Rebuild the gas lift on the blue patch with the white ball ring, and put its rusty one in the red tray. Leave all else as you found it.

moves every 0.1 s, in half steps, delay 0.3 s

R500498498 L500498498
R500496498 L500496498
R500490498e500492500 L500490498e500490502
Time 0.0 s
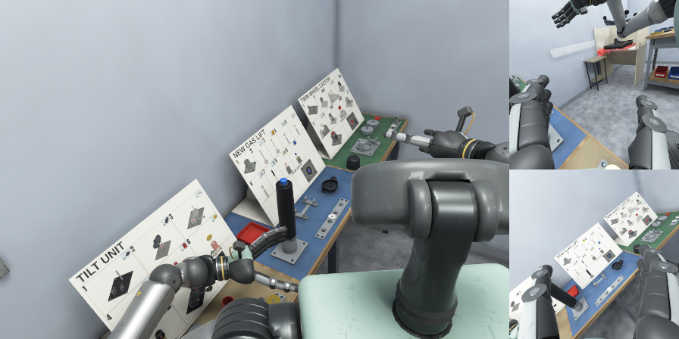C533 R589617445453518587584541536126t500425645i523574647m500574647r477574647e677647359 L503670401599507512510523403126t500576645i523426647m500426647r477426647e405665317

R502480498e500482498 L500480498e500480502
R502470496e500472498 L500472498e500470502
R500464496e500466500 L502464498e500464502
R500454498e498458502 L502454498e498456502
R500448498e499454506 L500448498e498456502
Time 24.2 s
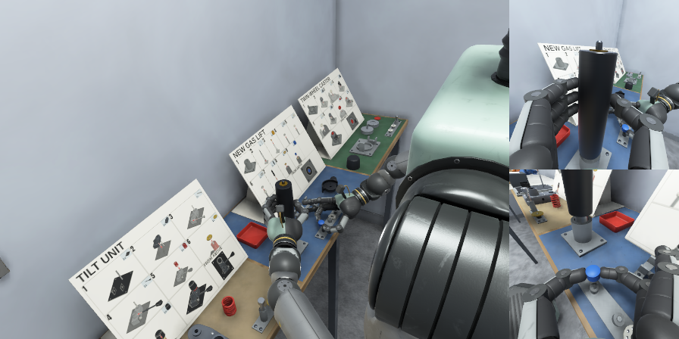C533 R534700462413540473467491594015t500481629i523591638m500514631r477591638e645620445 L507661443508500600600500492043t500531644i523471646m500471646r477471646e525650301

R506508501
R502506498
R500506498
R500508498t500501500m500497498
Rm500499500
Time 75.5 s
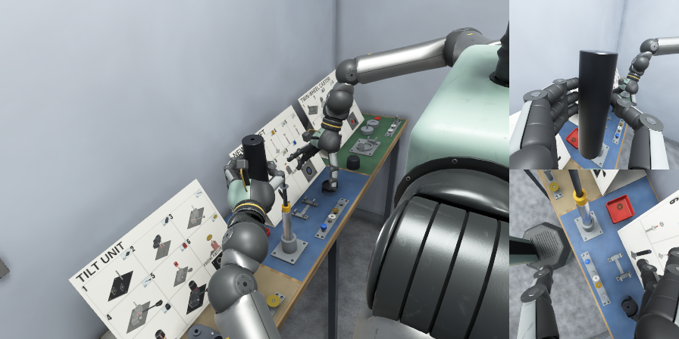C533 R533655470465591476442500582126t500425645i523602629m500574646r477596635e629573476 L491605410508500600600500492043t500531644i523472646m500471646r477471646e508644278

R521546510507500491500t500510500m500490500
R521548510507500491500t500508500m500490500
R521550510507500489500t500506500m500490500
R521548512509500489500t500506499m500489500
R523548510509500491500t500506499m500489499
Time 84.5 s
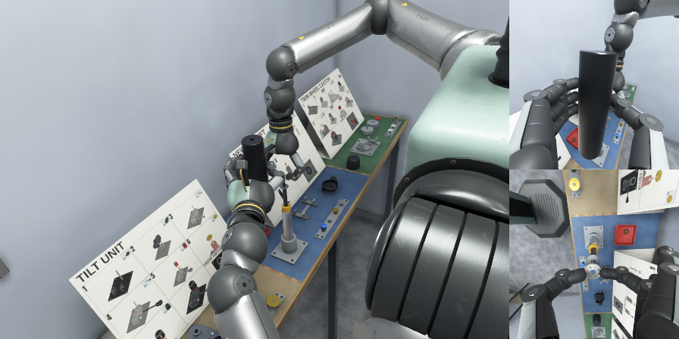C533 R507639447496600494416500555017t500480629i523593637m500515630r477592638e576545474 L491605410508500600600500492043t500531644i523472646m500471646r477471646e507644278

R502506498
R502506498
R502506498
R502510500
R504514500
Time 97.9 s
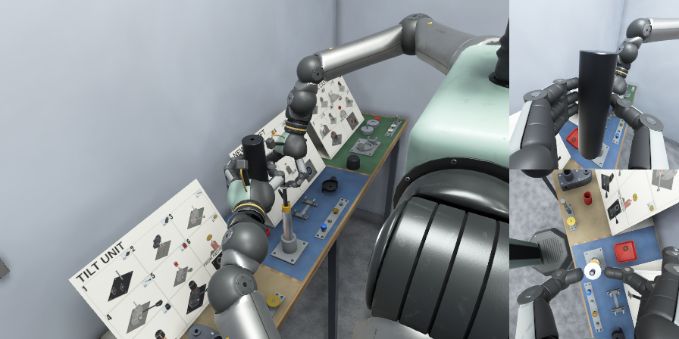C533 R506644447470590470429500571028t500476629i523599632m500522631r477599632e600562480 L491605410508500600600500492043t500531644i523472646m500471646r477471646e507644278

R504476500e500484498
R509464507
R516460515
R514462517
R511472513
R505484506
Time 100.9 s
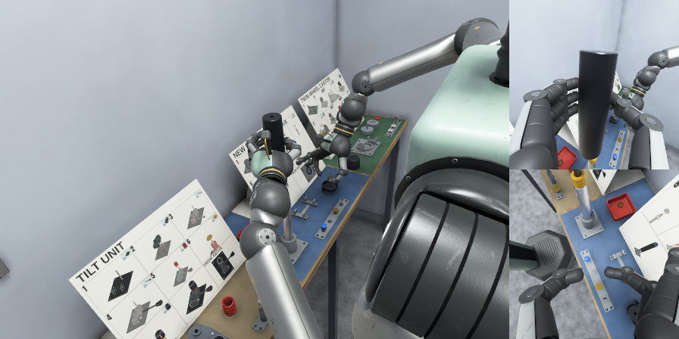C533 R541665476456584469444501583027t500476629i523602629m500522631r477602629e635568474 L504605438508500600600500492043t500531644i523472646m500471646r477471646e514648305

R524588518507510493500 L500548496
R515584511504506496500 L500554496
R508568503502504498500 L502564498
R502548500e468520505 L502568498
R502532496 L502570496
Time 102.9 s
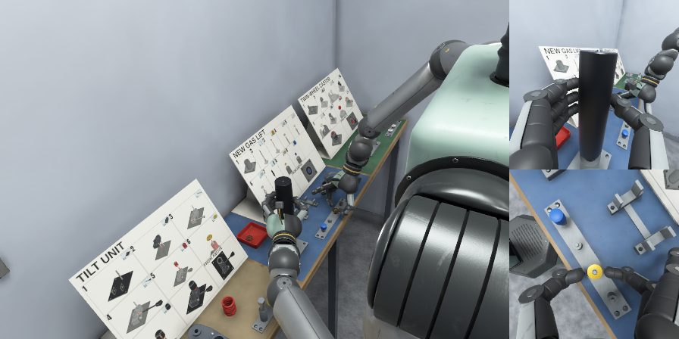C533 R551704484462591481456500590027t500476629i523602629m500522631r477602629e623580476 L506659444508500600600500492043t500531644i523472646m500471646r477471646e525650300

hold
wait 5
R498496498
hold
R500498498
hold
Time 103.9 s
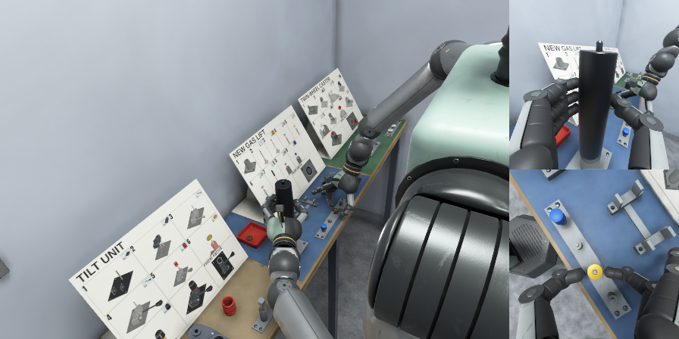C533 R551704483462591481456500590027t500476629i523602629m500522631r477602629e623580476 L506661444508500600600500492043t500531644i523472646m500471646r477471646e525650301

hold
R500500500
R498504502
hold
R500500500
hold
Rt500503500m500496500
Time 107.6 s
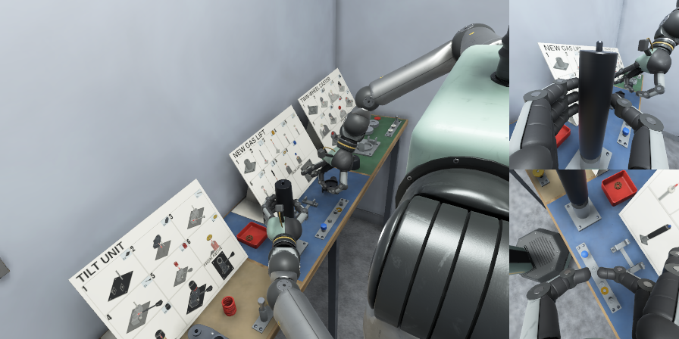C533 R542675474457587475451501587008t500486629i523603629m500512631r477601631e634571474 L506661444508500600600500492043t500531644i523472646m500471646r477472646e525650301

R511510509507484493500
R516516515509480491500
R520520518511476489500
R520520518513472487500
R520522520515470486500
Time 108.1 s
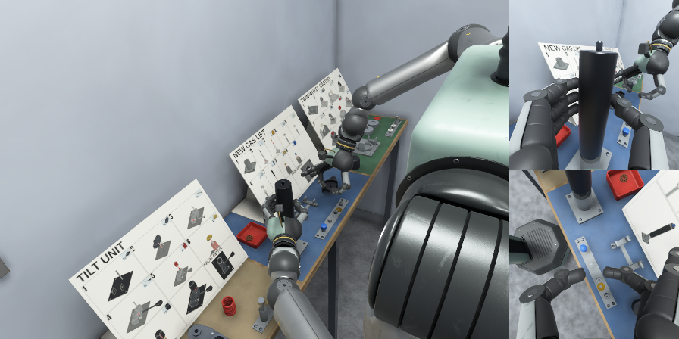C533 R544677477462589475443499582025t500478629i523603629m500521631r477603629e632571475 L506661444508500600600500492043t500531644i523472646m500471646r477472646e525650301

R520522520515470486500
R520522518515470486500
R520522518515472488500
R518522516513472489500
R516524515513478489500
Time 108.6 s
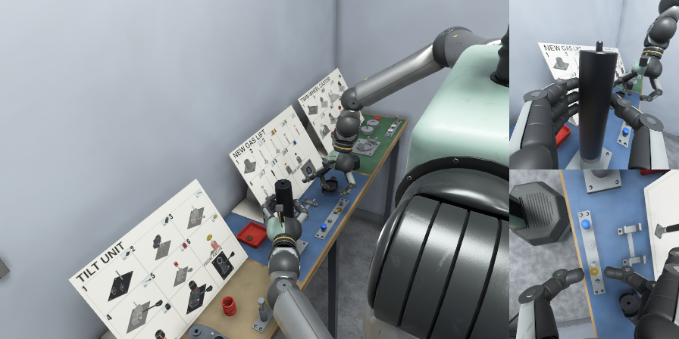C533 R550684482480595478423498564027t500477629i523603629m500522631r477603629e624572477 L506661444508500600600500492043t500531644i523472646m500471646r477472646e525650301

R511528509515486490500
R508536503515492490500
R504542500515496492500e462512504
R500540498512500495500e468514501
R500534498e476518500
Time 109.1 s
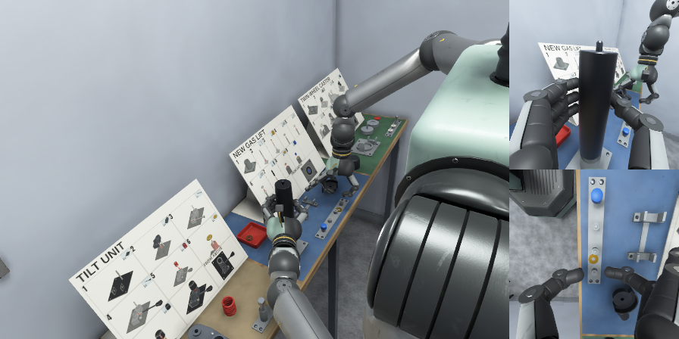C533 R554691487493599488412500547027t500477629i523603629m500522631r477603629e616574479 L506661444508500600600500492043t500531644i523472646m500471646r477472646e525650301

R502530498
R500522498502500500500
R500512498
R502504496
hold
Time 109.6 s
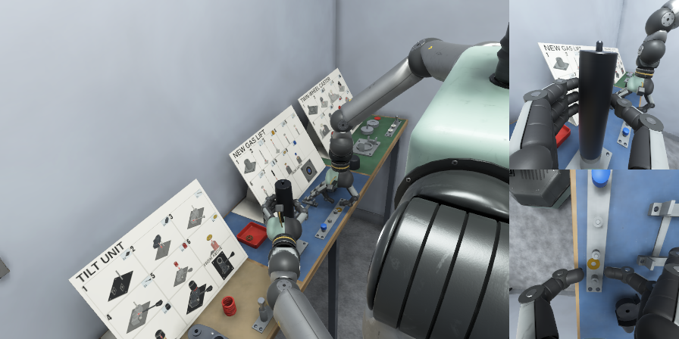C533 R555701487497600494412500547027t500477629i523603629m500522631r477603629e610577479 L506661444508500600600500492043t500531644i523472646m500471646r477472646e525651301

hold
R500498498
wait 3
R500504498
R500512500
R500518502
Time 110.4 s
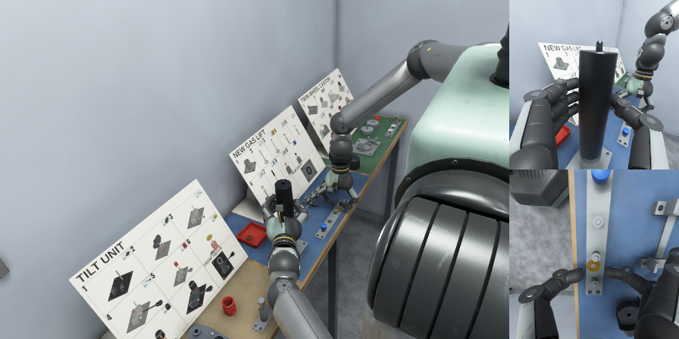C533 R555703487497600494412500547027t500477629i523603629m500522631r477603629e609578479 L506661444508500600600500492043t500531644i523472646m500471646r477472646e525651301

R500520502
R502518500
R502512498
hold
hold
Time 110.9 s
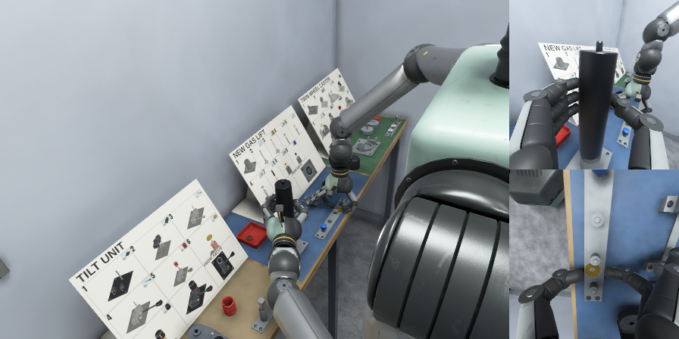C533 R555707488497600494412500547027t500477629i523603629m500522631r477603629e607581479 L506661444508500600600500492043t500531644i523472646m500471646r477472646e525651301

Rt500503500
Rt500506500
hold
R500500498t500501499i500499501m500497499r500499501
Rt500502498i500495504m500493498r500495504
Ri500494505r500494505
Rt500503498i500494505m500495499r500494505
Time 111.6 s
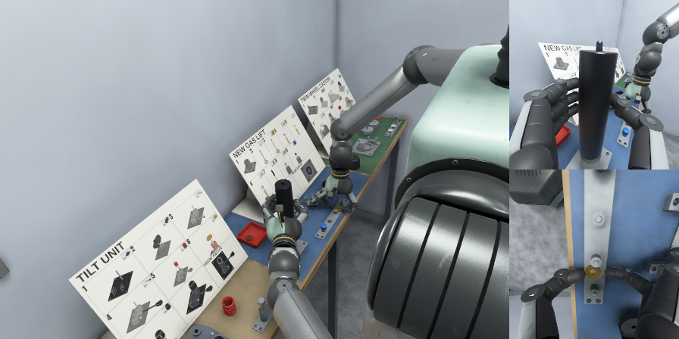C533 R555708488497600494412500547026t500479630i523603629m500523630r477603629e607582478 L506661444508500600600500492043t500531644i523472646m500471646r477472646e525651301

Rt500503499i500494505m500498500r500494505
Rt500504499i500494505r500494505
R498492498i500493505m500498500r500494505
R498486498t500505498i500497502
R498482498m500498500r500495503
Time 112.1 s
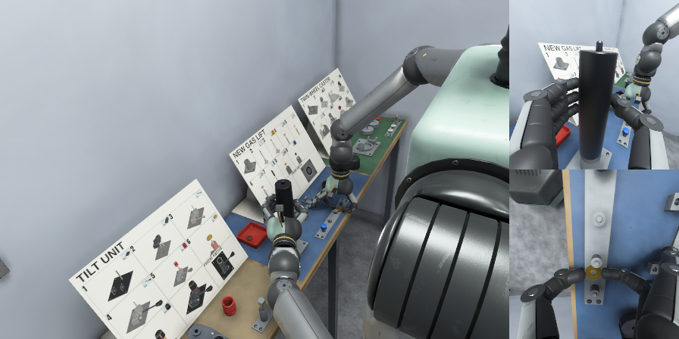C533 R555709488497600494412500547020t500479629i523596635m500517629r477598633e607582478 L506661444508500600600500492043t500531644i523472646m500471646r477472646e525651301

R502486498t500504499i500498501m500498500r500497502
R502492500i500497502
Rt500501501i500512490m500500502r500512491
Rt500503501m500497502
Rt500504501i500511491
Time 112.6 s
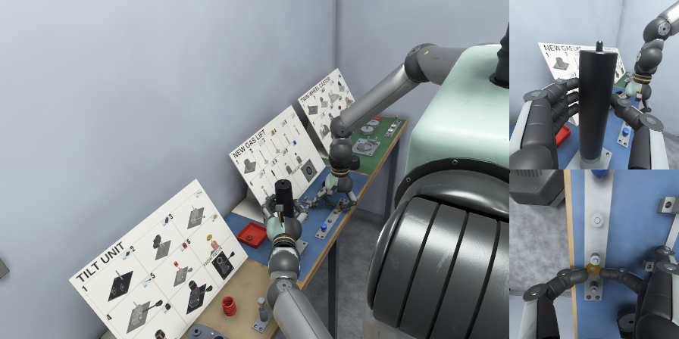C533 R555706488497600494412500547013t500483628i523591639m500514629r477591638e608580479 L506661444508500600600500492043t500531644i523472646m500471646r477472646e525651301

Rt500500501m500499500
Rt500502499i500499501m500497498r500501499
Rt500503498i500495505m500495497r500497502
Ri500494505m500496498r500495504
Rt500502499i500495504
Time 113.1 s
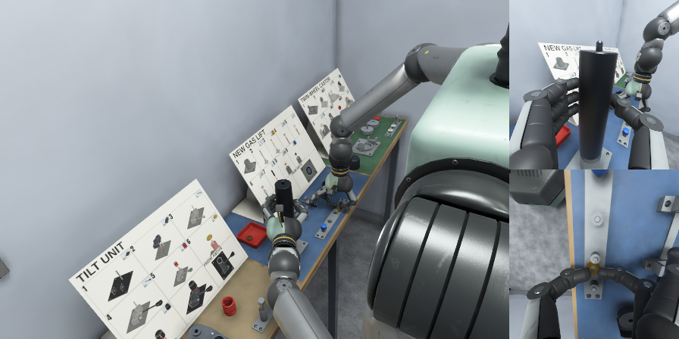C533 R555706488497600494412500547007t500487629i523602629m500512630r477600631e608580479 L506661444508500600600500492043t500531644i523472646m500471646r477472646e525651301

Rt500499500i500499501m500502501r500503498
Rt500494501i500504497m500507502r500508494
Rt500491501i500506495m500511502
Rt500492501m500509502r500504496
Rr500504497
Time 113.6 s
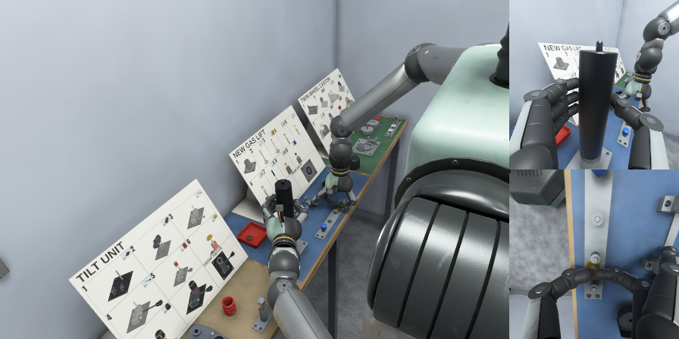C533 R555706488497600494412500547001t500489627i523596634m500508628r477593637e608580479 L506661444508500600600500492043t500531644i523472646m500471646r477472646e525651301

hold
hold
hold
R500502498500498500500
R500506498500496500500
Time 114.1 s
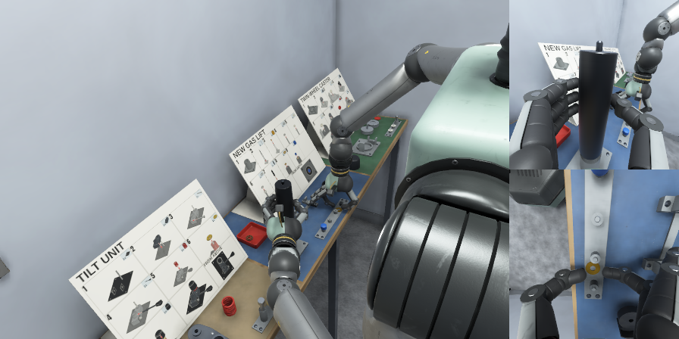C533 R555706488497600494412500547021t500480628i523602630m500519631r477602629e608580479 L506661444508500600600500492043t500531644i523472646m500471646r477472646e525651301

R500504496
hold
hold
hold
R500502498
R502506498
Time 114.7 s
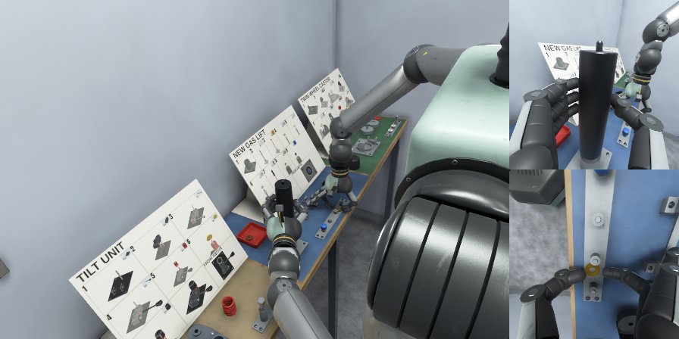C533 R555707488497600494411500545021t500480629i523602630m500519631r477602629e607581479 L506661444508500600600500492043t500531644i523472646m500471646r477472646e525651301

R502508496
R502506496
hold
hold
Rt500499501
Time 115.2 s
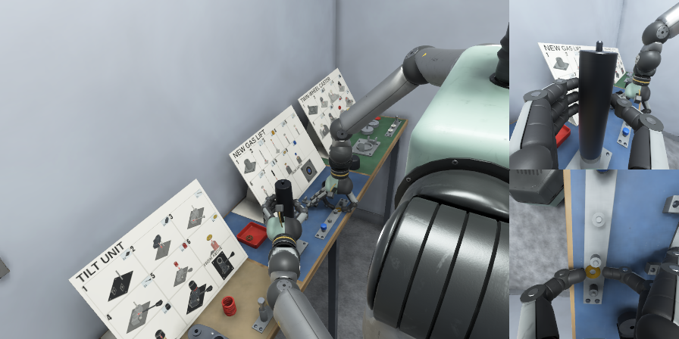C533 R555708488497600494411500545021t500480628i523602630m500519630r477602629e606582478 L506661444508500600600500492043t500531644i523472646m500471646r477472646e525651301

hold
Rm500501501
hold
Rt500501501m500499501
Rt500504501m500496501
hold
Rt500504501m500496501
Rt500499500m500499500
R500504498t500501499i500498501m500495498r500496503
Ri500495504m500495497r500494505
Rt500503499i500493505m500495498r500494505
Ri500496503r500494505
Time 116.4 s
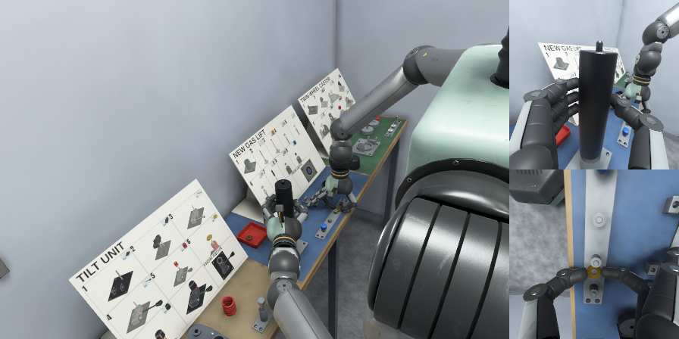C533 R555708488497600494411500545017t500482629i523602630m500517631r477602629e606582478 L506661444508500600600500492043t500531644i523472646m500471646r477472646e525651301

Ri500498501r500494505
hold
R502498496i500499500r500493505
R504494496r500496503
R504490498
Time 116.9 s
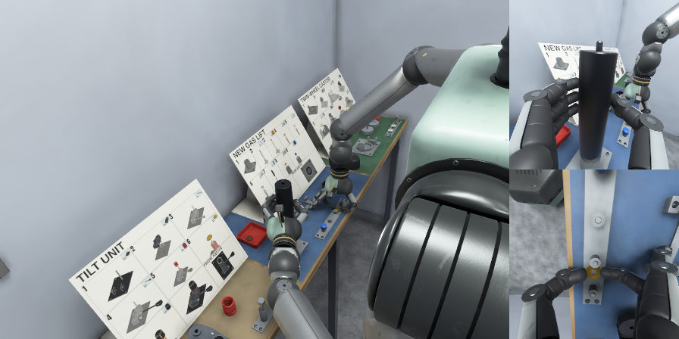C533 R554708488497600494411500545017t500481628i523592638m500516630r477596635e606582478 L506661444508500600600500492043t500531644i523472646m500471646r477472646e525651301

R502488498m500495498r500497502
R500484498
R500484498
Rr500498501
hold
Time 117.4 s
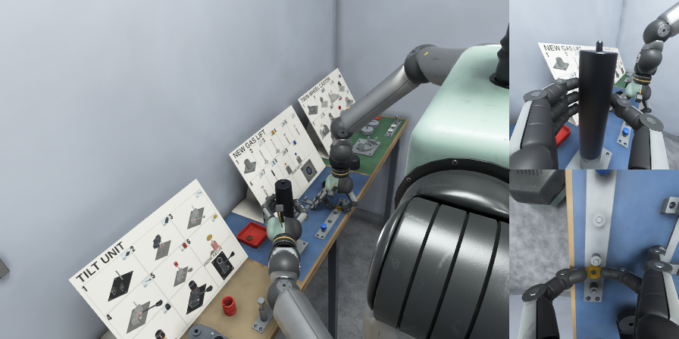C533 R555707488497600494411500545017t500481629i523587641m500516630r477592638e607581479 L506661444508500600600500492043t500531644i523472646m500471646r477472646e525651301

Rr500497502
hold
hold
R500486498
R500474498
R498460498
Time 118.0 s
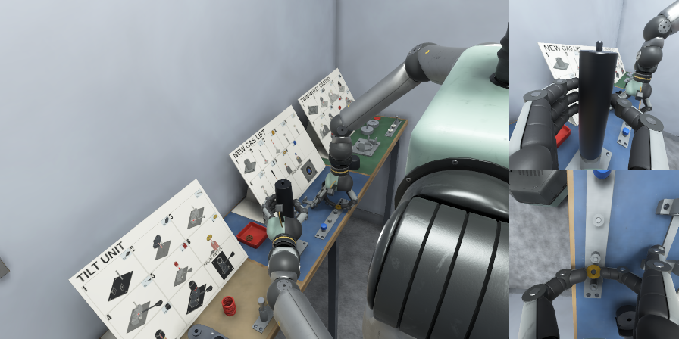C533 R555705488497600494411500545017t500481629i523587641m500516630r477587641e608580479 L506661444508500600600500492043t500531644i523472646m500471646r477472646e525651301

R494448501
R486428497
R475414488500502500500e508464503
R465412471500504500500e496462504
R457414456500506500500
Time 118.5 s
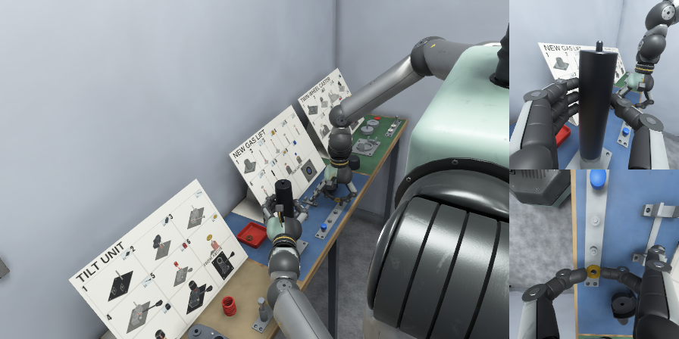C533 R554695488497600494411500545017t500481629i523587641m500516630r477587641e611577479 L506661444508500600600500492043t500531644i523472646m500471646r477472646e525651301

R455414450500506498500
R455414450498506498500
R455414450498506500500
R457416450500506500500
R453418449500506498500e458464502
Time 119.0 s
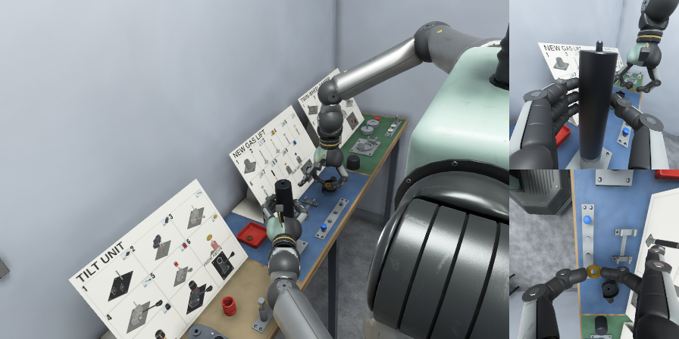C533 R543672479496600495413499549017t500481629i523587641m500516630r477587641e611568480 L506661444508500600600500492043t500531644i523472646m500471646r477472646e525651301

R448420447500506498500e448448499
R440426448e435434493
R436434446e428438487
R432442447e424444482
R434452448e428454479
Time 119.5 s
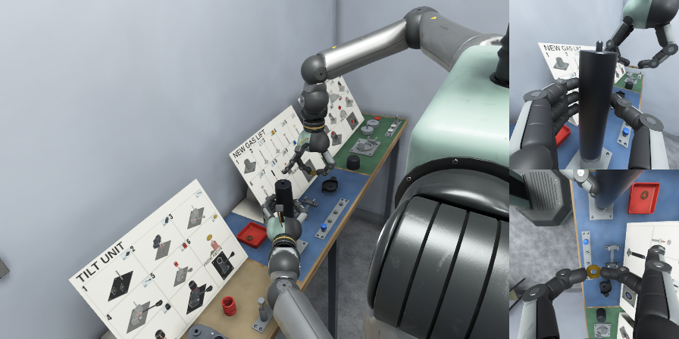C533 R529650466496600495416499554017t500481629i523587641m500516630r477587641e602558480 L506661444508500600600500492043t500531644i523472646m500471646r477472646e525651301

R443468452
R457482456
R472494467
R483498476
R492500485
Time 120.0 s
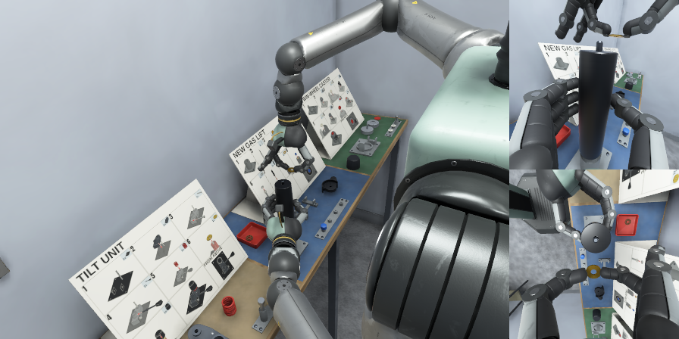C533 R512638453497600495416500554017t500481629i523587641m500516630r477587641e583545476 L506661444508500600600500492043t500531644i523472646m500471646r477472646e525651301

hold
hold
hold
hold
R497498492
R493500487
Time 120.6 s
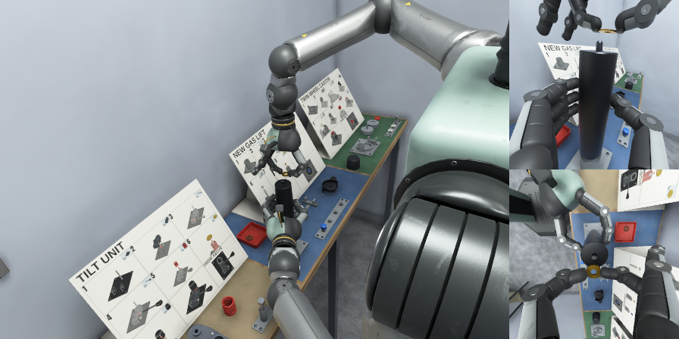C533 R509638449496600494416500554017t500481629i523587641m500516630r477587641e578545474 L506661444508500600600500492043t500531644i523472646m500471646r477472646e525651301

R488502483
R486504481
R491504487
R497504492
R500502496
hold
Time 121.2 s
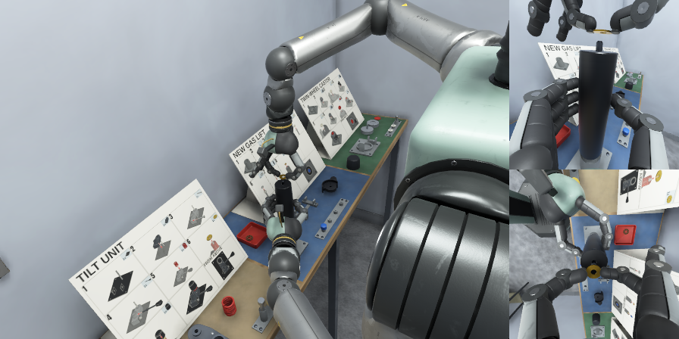C533 R506639447496600494416500554017t500481629i523587641m500516630r477587641e575545473 L506661444508500600600500492043t500531644i523472646m500471646r477472646e525651301

hold
hold
R502502498
R502504498
R502506498
R502506498
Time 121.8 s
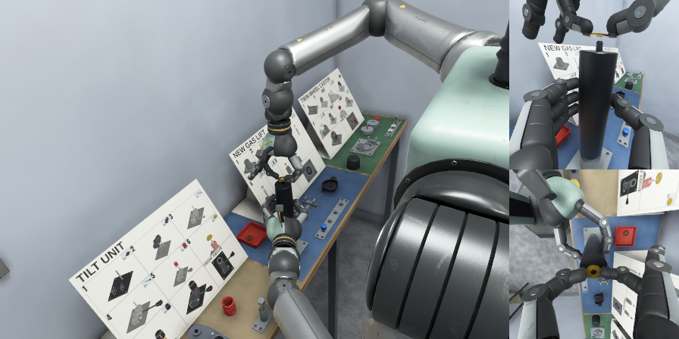C533 R506639446496600494416500554017t500481629i523587641m500516630r477587641e574546473 L506661444508500600600500492043t500531644i523472646m500471646r477472646e525651301

R502506498
R502508498
R500510498
R500510498
hold
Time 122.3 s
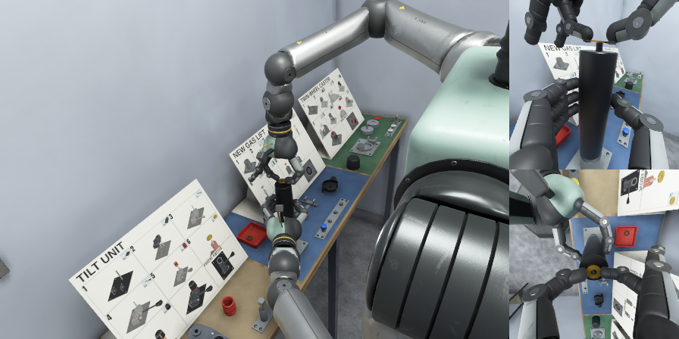C533 R506641446496600494416500554017t500481629i523587641m500516630r477587641e574547473 L506661444508500600600500492043t500531644i523472646m500471646r477472646e525651301

R502500496
hold
hold
hold
hold
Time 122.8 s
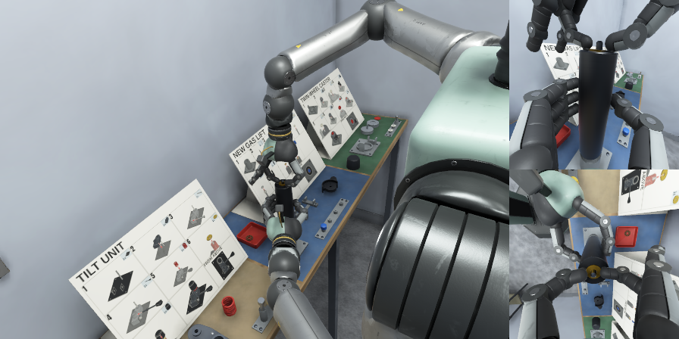C533 R506643446496600495416500554017t500481629i523587641m500516630r477587641e574548473 L506661444508500600600500492043t500531644i523472646m500471646r477472646e525651301

Ri500504497m500496499
Rt500501500i500501499m500499500
Rt500499500i500501500m500501500
hold
R500500498t500498500
Rt500498500m500502500
Rt500496500m500505500r500501499
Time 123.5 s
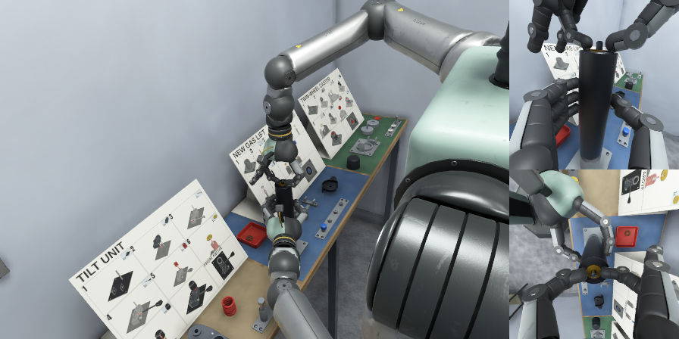C533 R506643446496600494416500554017t500481629i523585643m500516631r477587641e574548473 L506661444508500600600500492043t500531644i523472646m500471646r477472646e525651301

Rt500493500i500506496m500507500r500506496
Rt500493501i500510493m500507501r500510493
Rt500494501m500506501r500511492
R502498498i500506495r500509493
R502490498i500505496r500506495e500490498
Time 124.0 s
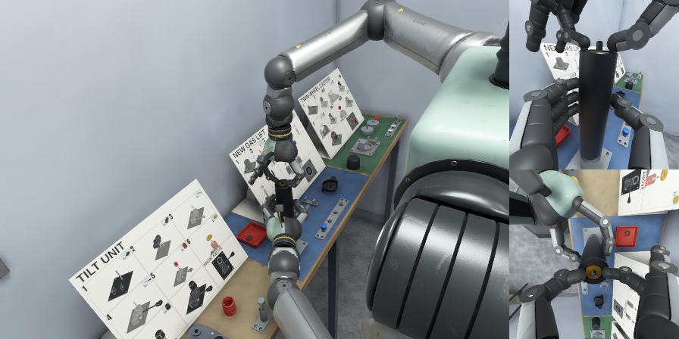C533 R506644446496600494416500554024t500478628i523588640m500520630r477588640e574548473 L506661444508500600600500492043t500531644i523472646m500471646r477472646e525651301

R502482498498502500500r500504496e502488498
R502478500494504505500t500502500i500507494m500499500e517492504 Lt500459481
R504480504491506509500t500503500i500504496m500497500r500502498
R507478509483508512500i500503497r500502498
R511478513479510514500
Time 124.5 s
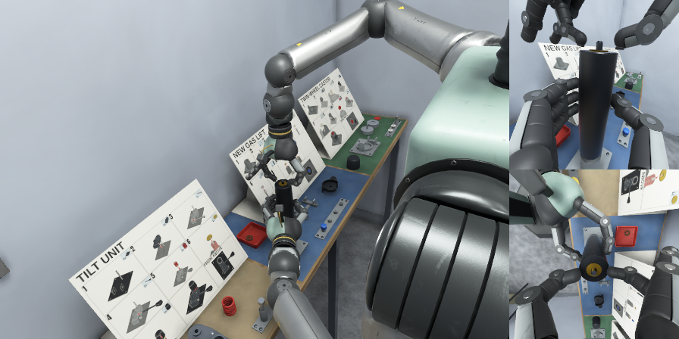C533 R506642446496600494416500554035t500473629i523598633m500525631r477601631e574546473 L506661444508500600600500492043t500531644i523472646m500471646r477472646e525651301

R511480513480512516500
R509482509481510514500
R507486505485506510500r500503498
R502490500490504505500
R500496498496502502500r500504496
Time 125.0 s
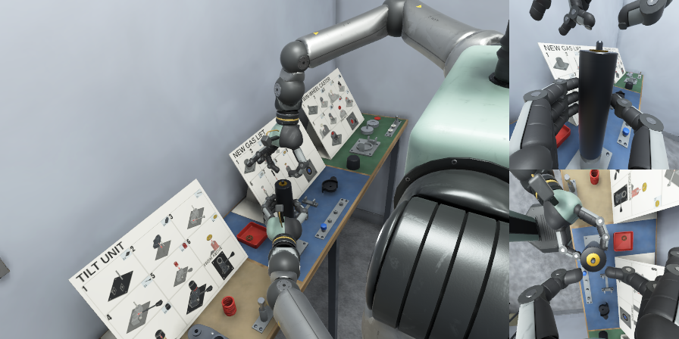C533 R508636449484597480421499561030t500475629i523602629m500523631r477598633e589549478 L506661444508500600600500492043t500531644i523472646m500471646r477472646e525650301

R500498498
Rr500502498
hold
R502496496
R502488496
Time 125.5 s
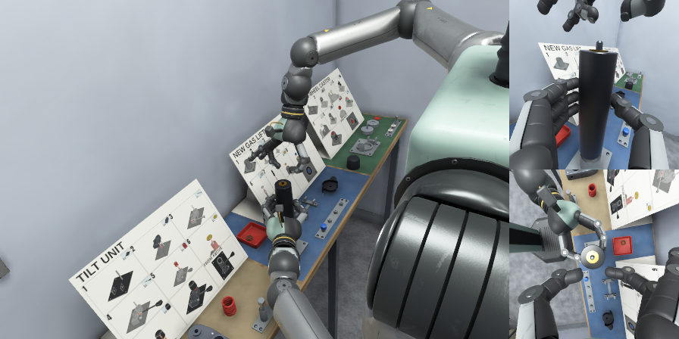C533 R508635450478594474423500564029t500476629i523603629m500523631r477602630e596551479 L506661444508500600600500492043t500531644i523472646m500471646r477472646e525650301

R502480500
R514480515500502502500
R529490527496504504500
R541520526489510511500
R548548519482516518500
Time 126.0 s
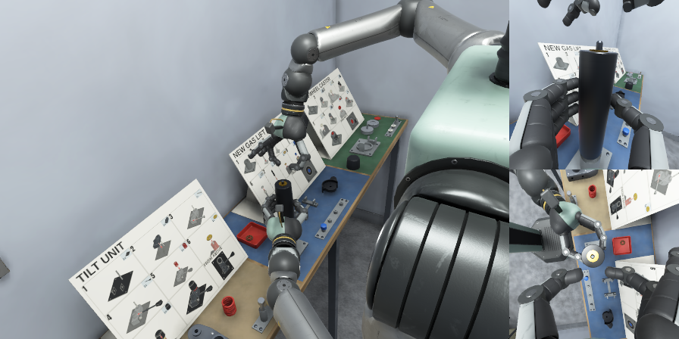C533 R509632450478594474423500564029t500476629i523603629m500523631r477602629e597550479 L506661444508500600600500492043t500531644i523472646m500471646r477472646e525650301

R550564515478520520500
R545566511480520520500
R541570510484524516500
R535570509489528511500
R531570509497532506500
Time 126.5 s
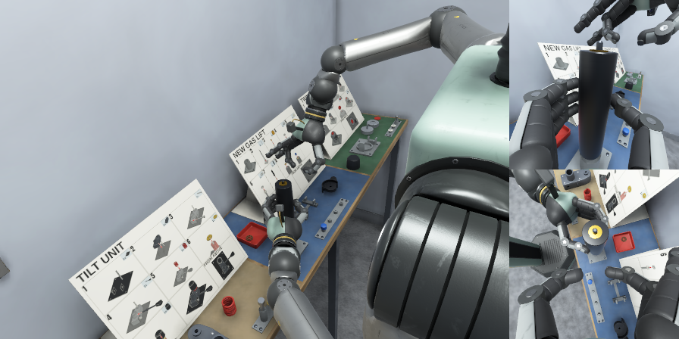C533 R520642457462586465432499574029t500476629i523603629m500523631r477602629e617559479 L506661444508500600600500492043t500531644i523472646m500471646r477472646e525650301

R527570507500536502500
R523570508500536500500
R521570508500536498500e508512497
R523572508502538498500
R521570508502538500500
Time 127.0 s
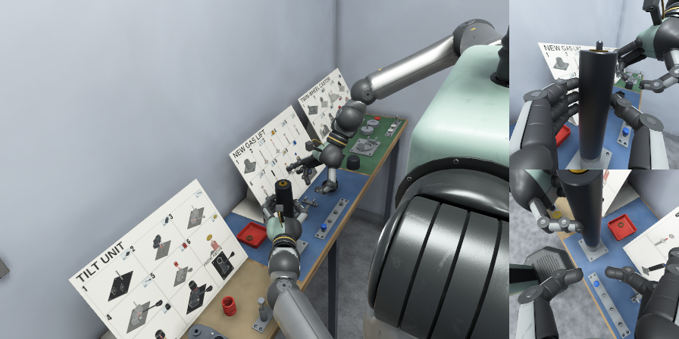C533 R528662459447580474456500590029t500476629i523603629m500523631r477602629e633568475 L506661444508500600600500492043t500531644i523472646m500471646r477472646e525650301

R523572506502536498500
R519570506502534498500
R515576505500528500500
R510578501500518500500
R504564500
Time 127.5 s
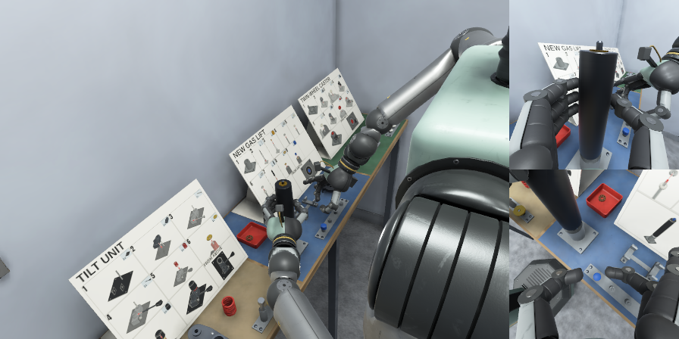C533 R534681463443582493488500599029t500476629i523603629m500523631r477602629e634573474 L506661444508500600600500492043t500531644i523472646m500471646r477472646e525650301

R502550498
R500534498e488528497
R502524498e496522496
R502510498e498512498
hold
